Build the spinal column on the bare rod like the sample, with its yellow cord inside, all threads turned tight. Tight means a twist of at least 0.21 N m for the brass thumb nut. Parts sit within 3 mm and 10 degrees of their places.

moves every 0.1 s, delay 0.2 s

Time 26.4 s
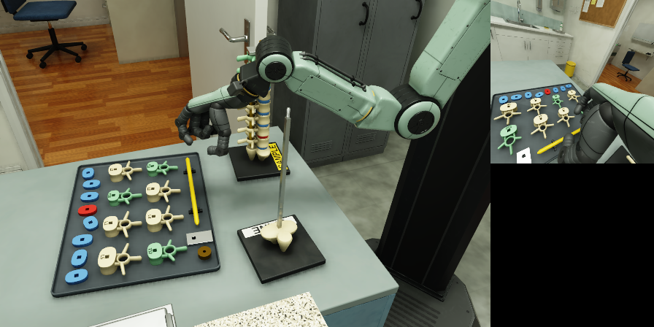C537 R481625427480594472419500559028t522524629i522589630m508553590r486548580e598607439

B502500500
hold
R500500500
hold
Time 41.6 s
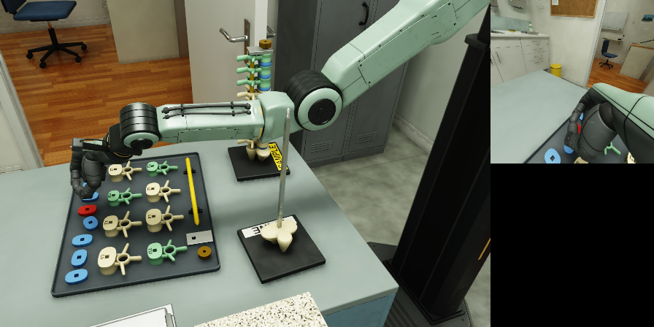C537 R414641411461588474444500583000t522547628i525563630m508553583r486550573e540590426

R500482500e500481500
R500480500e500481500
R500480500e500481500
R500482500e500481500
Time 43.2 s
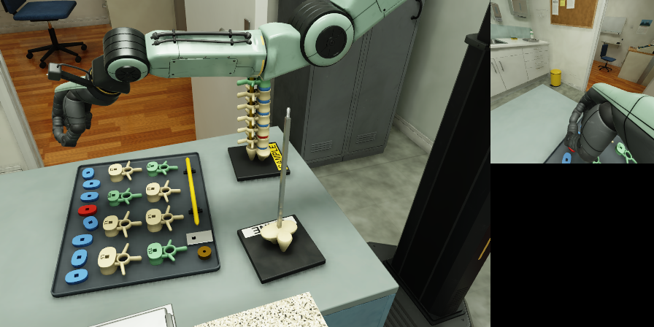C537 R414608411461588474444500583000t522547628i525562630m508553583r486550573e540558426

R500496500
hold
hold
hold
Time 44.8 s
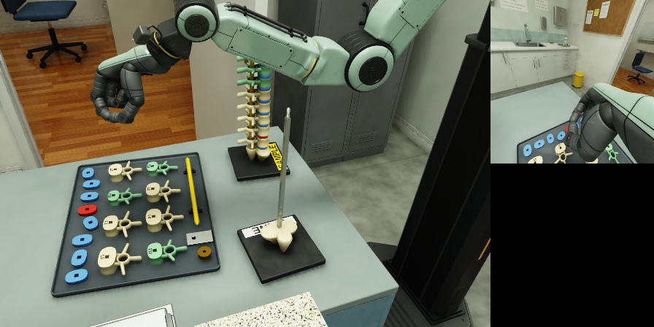C537 R447596409475588460415499552000t522547628i525563630m508553583r486550573e568579436

R549488497499482499500
R549488497499482499500
R548487498500482499500
R548487497500482499500
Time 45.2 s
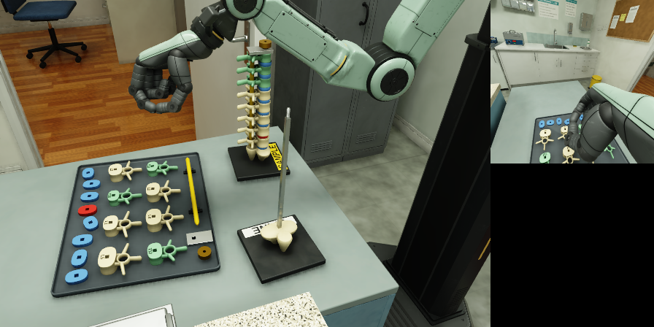C537 R467591408485588456405499531000t522547628i525563630m508553583r486550573e578584440

R548486497499482499500
R549486497499481499500
R549487497500481499500
R548487498500481498500
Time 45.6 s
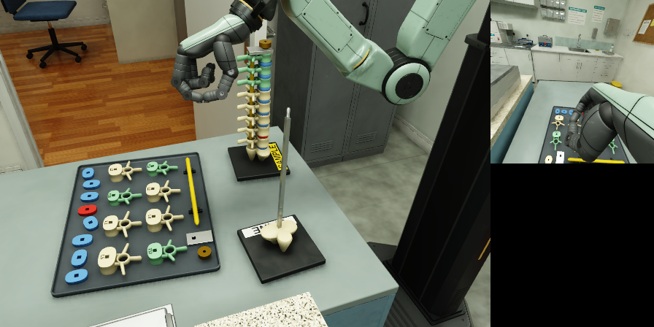C537 R489585407497588453400499505000t522547628i525563630m508553583r486550573e589588444

R547486498500482498500t500502500i500498500
R545488498500482499500
R537490499500485499500i500498499
R526493500499490498500t501502499
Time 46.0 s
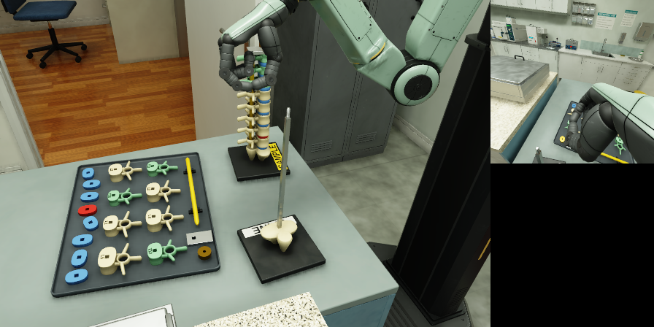C537 R511579406509589455403499477000t522547628i525562631m508553583r486550573e595590446

R515496500499494498500
R505499500500497499500
hold
hold
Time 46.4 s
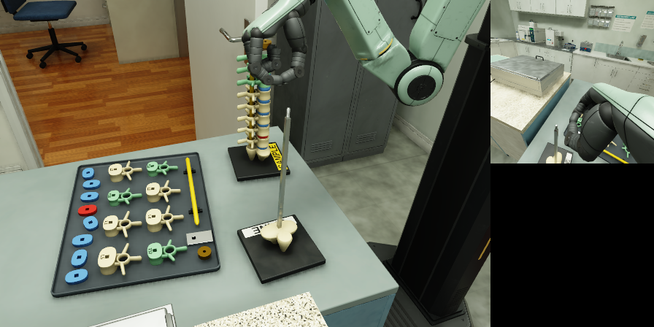C537 R522576406516588456406499465000t522547628i525562630m508552583r486550573e598591447

R500498500t500501499
R497491500500503500500t500498500i500502500r500500501
R492486500500506500500t500489501i499513501m500500503r500499503
R479490501501511501500t500481501i498520500m500500506r500499506
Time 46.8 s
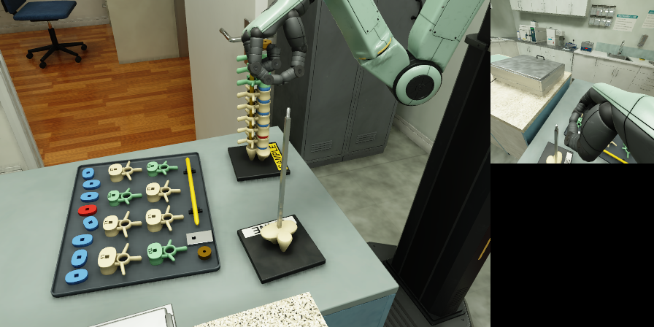C537 R521575406516588456406500465000t522547628i525562630m508552583r486550573e597591447

R466498501502515502500t500480501i497523500m500500506
R458505501502517502500t500487500m500500504
R454508502502518502500t500494500
R452511503502519502500r500500501
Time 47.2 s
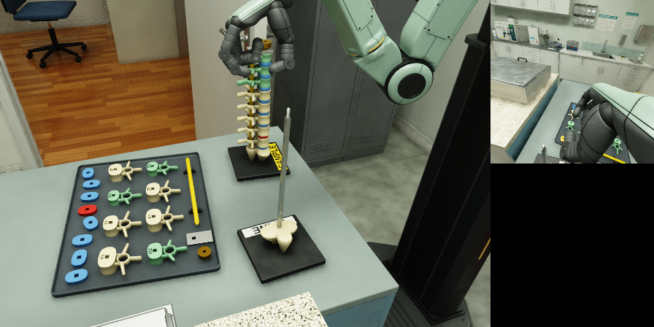C537 R507573406505589456401499486024t522526629i522586631m508552589r486548579e590589445

R451513503502519502500
R451514503502518502500
R450513502502518503500
R450514503503519502500
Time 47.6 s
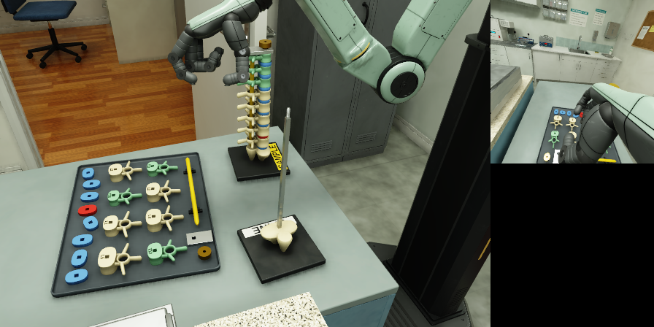C537 R488577408493590458401498511027t522525629i522588631m508552589r486548580e585587443

R451514503503519502500
R451513503503519502500
R452513503503519502500
R452513504503519502500
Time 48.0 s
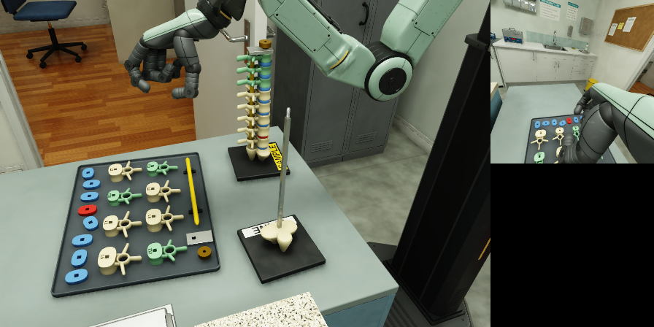C537 R465583409481592465407495537027t522524629i522588631m508552589r486548580e576583438

R452512504503518501500
R455511504503517501500
R459510504503516501500
R464509504502515501500
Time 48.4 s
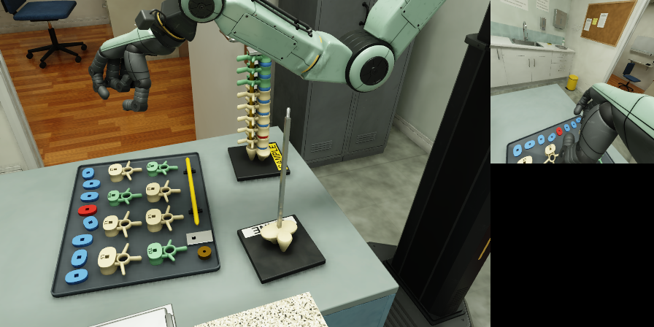C537 R443589411472593475421493561027t522524629i522588631m508552589r486548580e563575432

R469507504502513501500
R472507504502511501500
R475507504502510500500
R479506503501508500500
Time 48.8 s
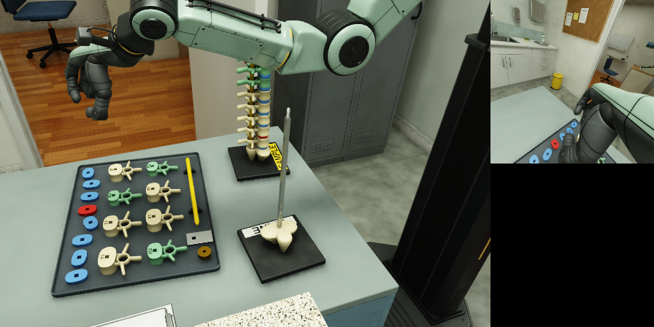C537 R426593414467593485437491577027t522524629i522588631m508552589r486548580e548561426

R486504502501505500500
hold
R500500500500501501500
hold
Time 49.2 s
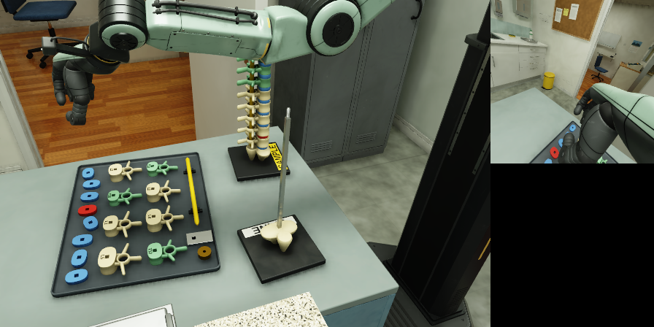C537 R419595415467594489443490582027t522524629i522588631m508552589r486548580e541553424

hold
R500502500
R500505500e500504500
R500509500e499509500
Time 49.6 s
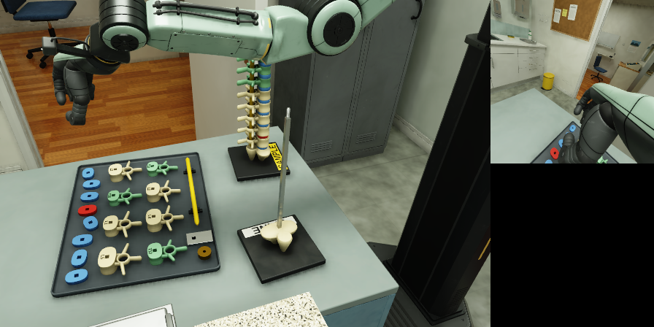C537 R420595415466593489444490582027t522524629i522588631m508552589r486548580e542553424

R500513500e499514500
R500517500e500518500
R500521500e500520500
R500525500e500520500
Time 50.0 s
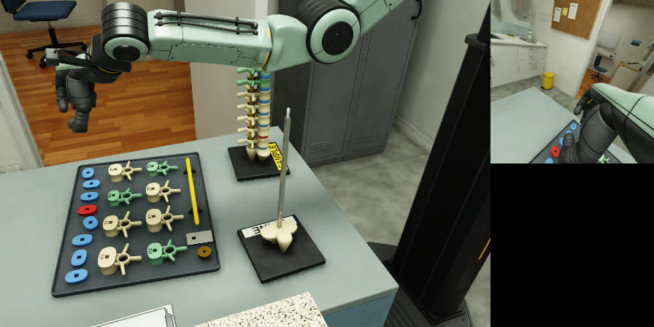C537 R420601415466593489444490582027t522524629i522588631m508552589r486548580e542559424

R500523500e500519500
R500520500e500519500
R500519500e500519500
R500518500e500519500
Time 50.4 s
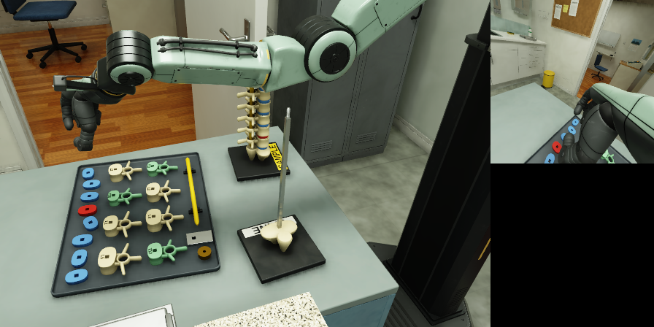C537 R419611415466593489444490582027t522524629i522588631m508552589r486548580e542568424

R500518500e500519500
R500518500e500519500
R500518500e500519500
R500519500e500519500
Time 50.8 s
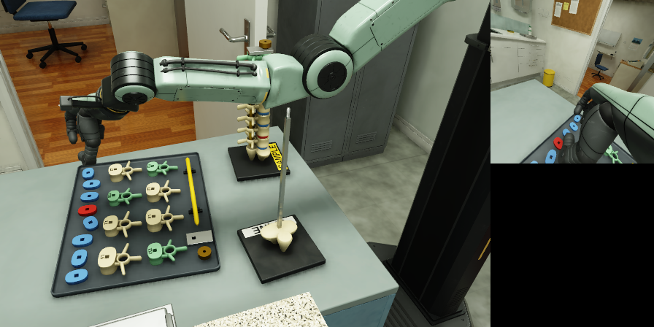C537 R419619415466593489444490582027t522524629i522588631m508552589r486548580e542574424

R500519500e500519500
R500518500e500519500
R500518500e500519500
R500520500e500519500
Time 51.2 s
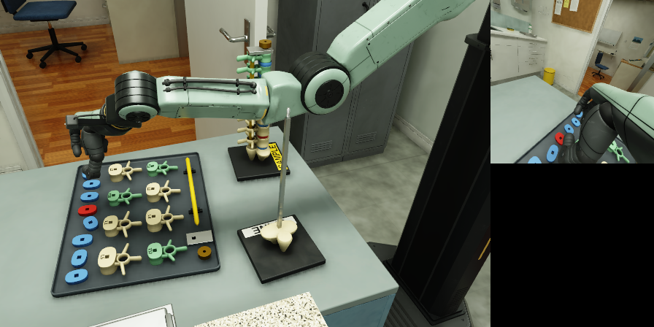C537 R419628415466593489444490582027t522524629i522588631m508552589r486548580e542585424

R500519500e500519500
R500518500e500520500
R500520500e500521500
R500521500e500521500
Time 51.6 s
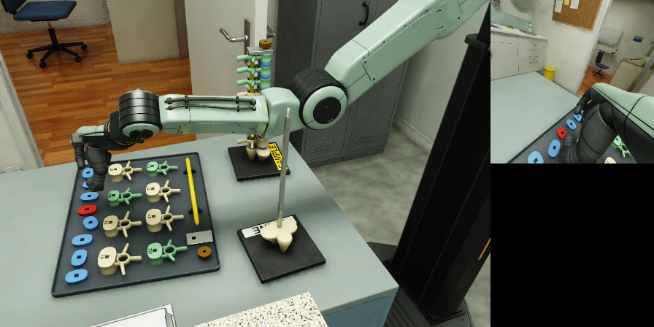C537 R419637415466593489444490582027t522524629i522588631m508552589r486548580e542594424

R500520500e500521500
R500521500e500521500
R501521500e500521500
R501519500e500520500
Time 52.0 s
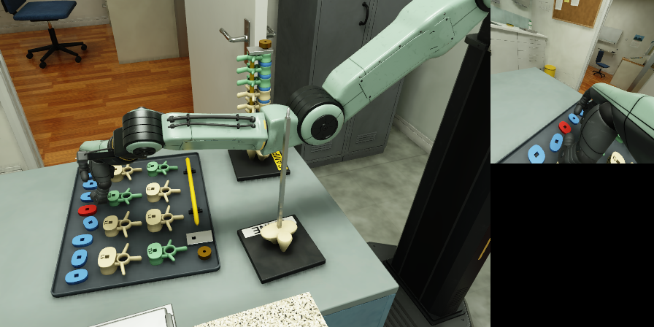C537 R419645415466593489444490582027t522524629i522588631m508552589r486548580e541601424

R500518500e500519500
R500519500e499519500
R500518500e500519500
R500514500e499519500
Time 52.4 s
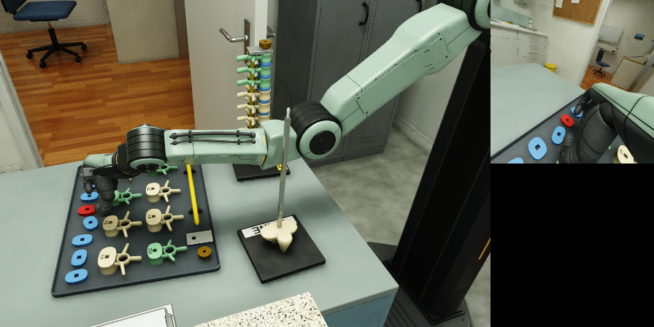C537 R420654415466593489444490582027t522524629i522588631m508552589r486548580e542610424

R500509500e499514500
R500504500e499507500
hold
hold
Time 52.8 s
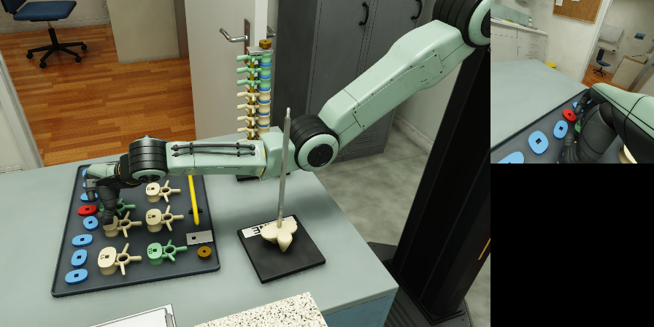C537 R419659415466593489444490582027t522524629i522588631m508552589r486548580e541618424

hold
hold
R493506495500499500500
R487511491
R488515492500499500500
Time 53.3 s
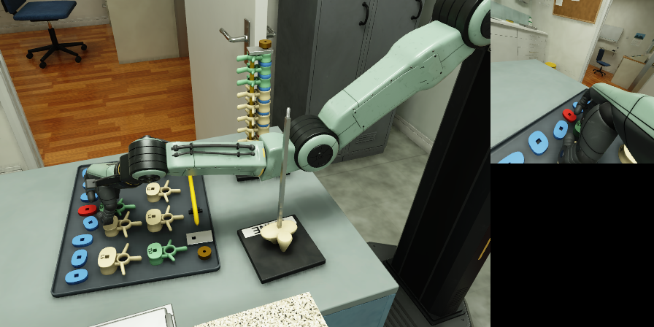C537 R419660415466593489444490582027t522524629i522588631m508552589r486548580e541618424

R493519495
R497517498
R499510500
R500505500
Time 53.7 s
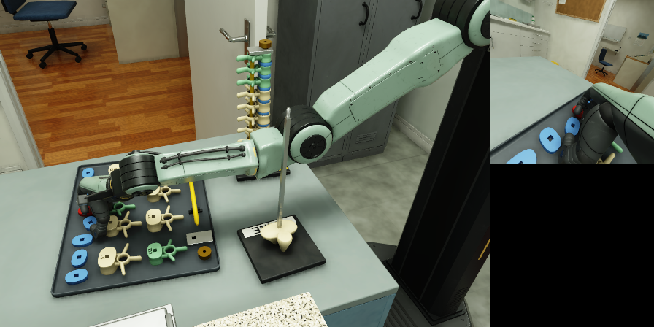C537 R415667412467594488443490581027t522524629i522588631m508552589r486548580e537611422

hold
hold
R500503500t500502500i500498500
R500502500t500506500i501495500
R500501500t500506499
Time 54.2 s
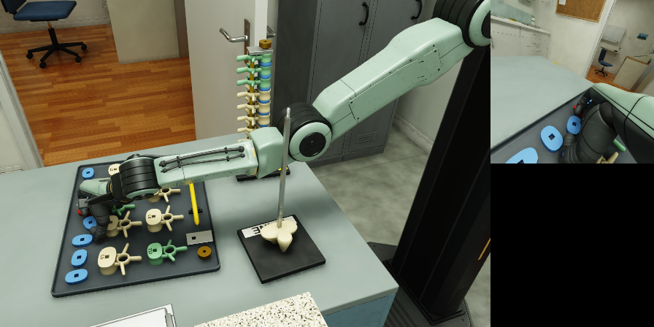C537 R414668412466593489443489581027t522524629i522588631m508552589r486548580e536610421

Ri501495500
Ri500495500
Rt500501500i500495500
Rt500501500i500495500
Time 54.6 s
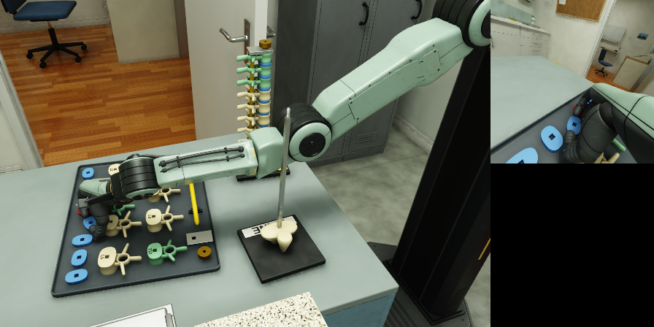C537 R414668411466593489443489581019t522530629i523583631m508552589r486548580e536610421

Rt500503500i501495500
Rt500504500i501495500
Rt500504500i501495500
Rt500504500i500495500
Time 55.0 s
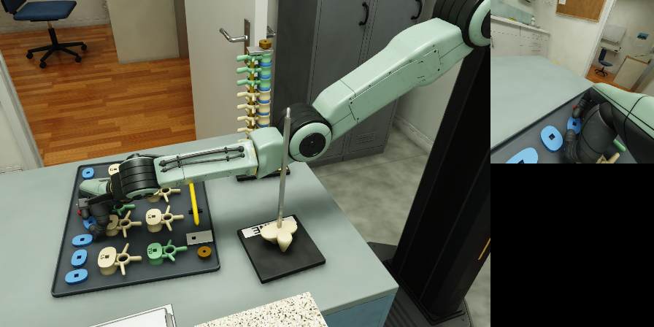C537 R414668411466593488443489581014t522532629i523577630m508552589r486548580e536610421

Rt500503500i500495500
Rt500503500i500495500
Rt500503500i501495500
Rt500504500i501495500
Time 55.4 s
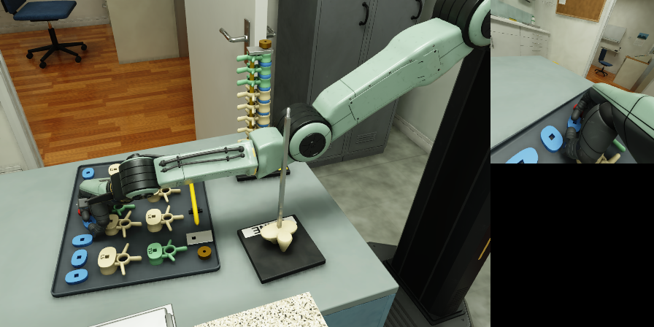C537 R414668411466593488443489581006t522536629i524571631m508552589r486548580e536610421

Rt500499500i500499500
Rt500501499i500499499r500500499
R500494500t500500499
R501484501i500501500r500500501
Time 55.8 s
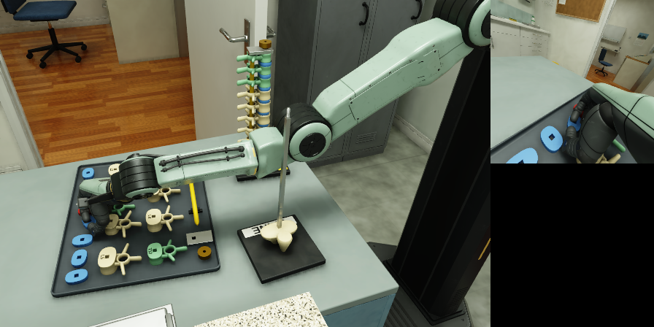C537 R414668411466593488443490581003t522537629i525568631m508552589r486548580e536610421

R505477504t500498500i500504500r500500501
R512476508t500494500i499509500
R514480509t500491500i499512500
R512486509t500490500i498512500
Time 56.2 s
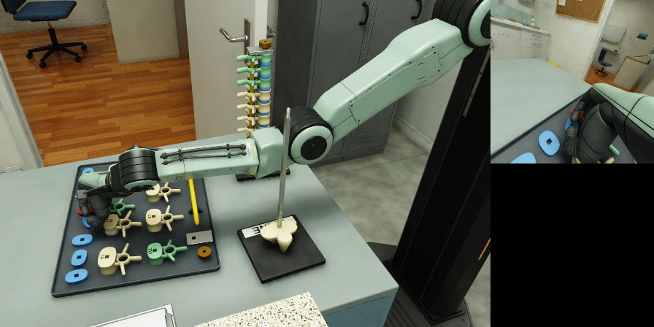C537 R416662412466593488443490581004t522538629i525569631m508552589r486548580e538613422

R507493506t499490502i498510500
R503498502t500495500
hold
Rt500502499
